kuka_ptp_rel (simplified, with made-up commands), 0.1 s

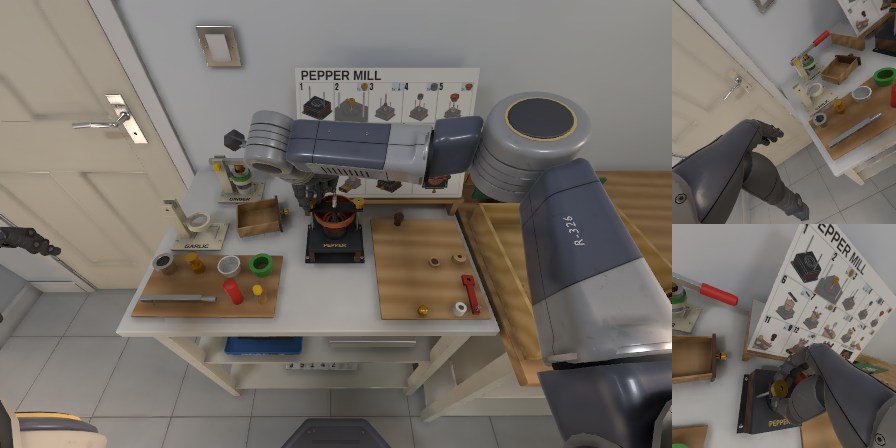R joints -5 101 -100 70 68 -90 102, 549 56 153, -1 2 -100, 90 -44 -2, 17, tips 14 28 124, 25 60 126, 6 60 125, -10 42 56, -22 42 51. L joints -81 -59 137 108 74 -103 -11, 328 479 197, 0 0 -100, -100 0 0, 96, tips 15 12 123, 21 -106 124, 4 -106 125, -13 -107 122, -28 -104 102. Torso joints 559. Base. Head 0 49. Camera 111 2 577, 66 0 -75, 0 -100 0

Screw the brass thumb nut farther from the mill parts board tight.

R: PTP_REL {A1 -3.86, A2 -0.86, A3 -0.81, A4 -6.79, A5 1.82, A6 -4.65, A7 6.26}
R: GRIP(2.2)
L: PTP_REL {A1 0.10, A2 0.30, A3 -0.18, A4 0.08, A5 -0.21, A6 0.12, A7 -0.17}
SET_torso({t1 1.7})
